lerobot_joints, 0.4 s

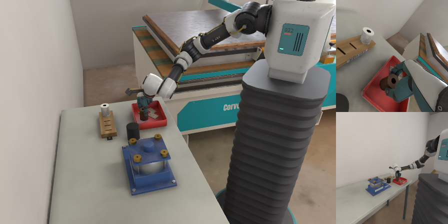R joints -20 55 102 26 -104 135, 232 -575 65, 0 0 -100, -58 -82 0, 32, tips 15 24 124, 23 70 125, 5 70 125, -10 43 56, -22 42 51. Torso joints 457. Base. Camera 1114 103 754, -72 -44 -53, -52 86 -1
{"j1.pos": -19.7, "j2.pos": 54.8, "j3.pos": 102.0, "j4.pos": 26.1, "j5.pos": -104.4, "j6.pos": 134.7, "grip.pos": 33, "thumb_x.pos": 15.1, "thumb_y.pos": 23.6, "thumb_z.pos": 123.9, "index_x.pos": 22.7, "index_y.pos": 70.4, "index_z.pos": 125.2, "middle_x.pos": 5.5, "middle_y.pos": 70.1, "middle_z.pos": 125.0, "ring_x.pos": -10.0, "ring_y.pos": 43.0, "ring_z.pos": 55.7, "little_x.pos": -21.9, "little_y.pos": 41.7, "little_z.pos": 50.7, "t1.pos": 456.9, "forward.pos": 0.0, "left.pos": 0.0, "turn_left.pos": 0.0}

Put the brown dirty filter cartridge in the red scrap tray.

{"j1.pos": -17.6, "j2.pos": 50.3, "j3.pos": 98.8, "j4.pos": 20.9, "j5.pos": -103.5, "j6.pos": 131.6, "grip.pos": 17, "thumb_x.pos": 18.1, "thumb_y.pos": 59.6, "thumb_z.pos": 108.9, "index_x.pos": 20.6, "index_y.pos": 50.1, "index_z.pos": 118.4, "middle_x.pos": 5.5, "middle_y.pos": 52.8, "middle_z.pos": 118.7, "ring_x.pos": -10.1, "ring_y.pos": 43.2, "ring_z.pos": 55.6, "little_x.pos": -21.4, "little_y.pos": 41.2, "little_z.pos": 51.0, "t1.pos": 457.0, "forward.pos": 0.0, "left.pos": 0.0, "turn_left.pos": 0.0}
